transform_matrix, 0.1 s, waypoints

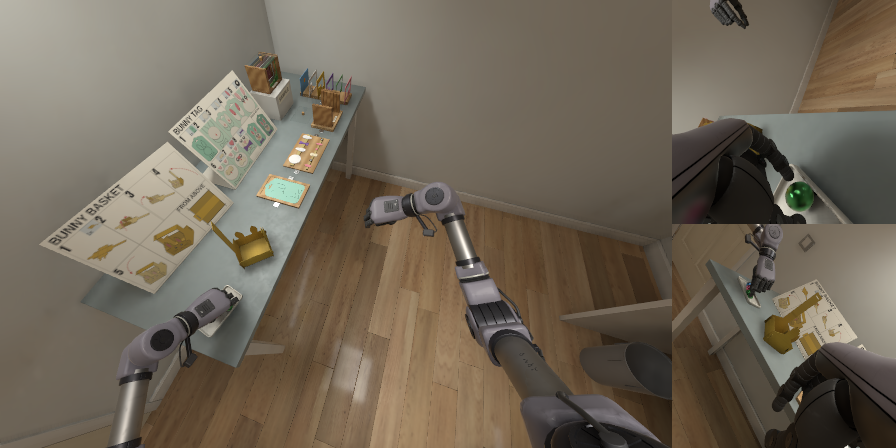R 534 -231 152, 28 12 -95, 17 97 17, 8, tips 15 30 124, 22 62 126, 5 44 74, -11 40 66, -27 38 60. L 442 286 34, 34 9 -94, -42 90 -7, 19, tips 15 -22 124, 23 -70 126, 5 -43 74, -11 -40 66, -27 -37 59. Base. Camera 223 -18 785, 47 -13 -87, -27 -96 0
right matrix: -0.943 0.174 0.284 0.534 0.215 0.970 0.118 -0.231 -0.254 0.172 -0.952 0.152; gripper: 0.008; thumb: 0.015 0.030 0.124; index: 0.022 0.062 0.126; middle: 0.005 0.044 0.074; ring: -0.011 0.040 0.066; little: -0.027 0.038 0.060
left matrix: -0.842 -0.422 0.337 0.442 -0.417 0.904 0.090 0.286 -0.343 -0.065 -0.937 0.034; gripper: 0.019; thumb: 0.015 -0.022 0.124; index: 0.023 -0.070 0.126; middle: 0.005 -0.043 0.074; ring: -0.011 -0.040 0.066; little: -0.027 -0.037 0.059
base: 0.000 0.000 0.000

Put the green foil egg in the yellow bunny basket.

right matrix: -0.943 0.174 0.284 0.534 0.215 0.970 0.117 -0.231 -0.255 0.172 -0.952 0.153; gripper: 0.009; index: 0.022 0.063 0.126; middle: 0.005 0.044 0.073; ring: -0.011 0.040 0.065; little: -0.027 0.038 0.059
left matrix: -0.794 -0.494 0.356 0.442 -0.482 0.867 0.127 0.286 -0.371 -0.070 -0.926 0.028; little: -0.027 -0.038 0.059
base: 0.000 0.001 -0.001
